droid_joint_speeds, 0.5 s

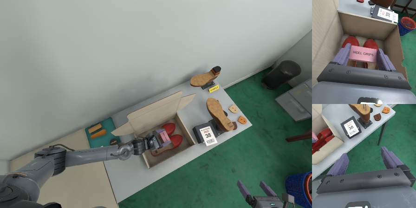R joints -19 100 -58 125 28 -12 -110, 290 -406 1078, 62 23 -75, 31 -95 -4, 94. L joints 8 32 -68 88 9 -14 -151, 393 24 920, 59 -56 -58, -69 -72 0, 74. Torso joints 681. Base. Head 20 66. Camera 216 20 1791, 38 14 -91, 34 -94 0

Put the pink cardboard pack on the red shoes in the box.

[0.00, 0.00, 0.00, 0.00, 0.00, 0.00, 0.00, 0.00, 0.01, -0.10, -0.02, -0.22, 0.02, 0.13, 0.00, 0.24, 0.000, 0.000, 0.000, 0.000, 0.00, 0.00]
